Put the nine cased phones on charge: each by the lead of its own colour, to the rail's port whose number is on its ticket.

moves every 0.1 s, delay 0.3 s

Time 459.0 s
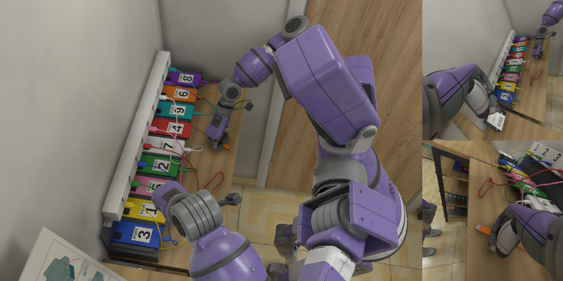C555 R511803465515599495437506423000t517537606i519552608m506544568r490541561e574715515 L484701350500600500558500418005t517468606i518438608m506457574r490459566e535687277

R496477501500506500500
R493470501499513500500t501506497i501495497m500500499r500500499
R490463502499520500500
R488459502500525500500t501507496i501493496m500500498
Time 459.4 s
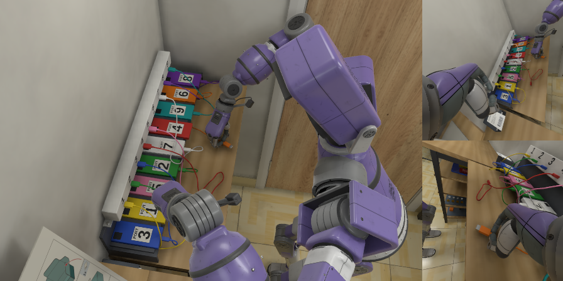C555 R511798465515599495435506425000t517537606i519552608m506544570r490541562e575714516 L484701350500600500558500418005t517468606i518438608m506457574r490459566e535687277

R486458502500528500500
R485458502500531500500t501508496i501492496r500501499
R485461502500532500500
R486468501500532501500t501510495i502491495m500500499r500501498
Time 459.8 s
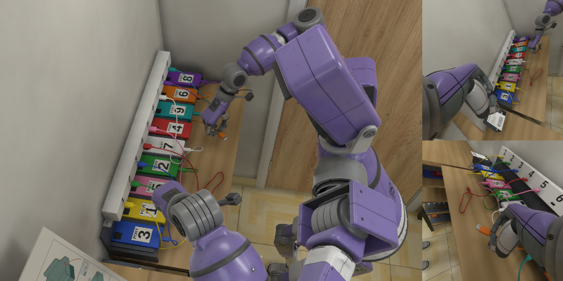C555 R506782466512599491415505448000t518538606i519552608m506544568r490541561e581709517 L484701350500600500558500418005t517468606i518438608m506457574r490459566e535687277

R486478502500531501500
R486488501499531500500t501512494i502490493m500500498
R486495501499531500500e479500498
R486499501500531500500t502513493i503488492m500501498r500500499e473500496
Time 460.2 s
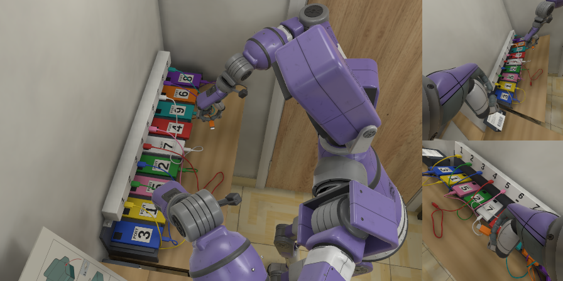C555 R499766467505599486400504497000t518538606i519552608m506544567r490542559e583705517 L484701350500600500558500418005t517468606i518438608m506457574r490459566e535687277

R487500501501531500500
R487500501500532501500t502514492i503487491m500501498r500500498
R487501501500531500500
R486501501501531500500
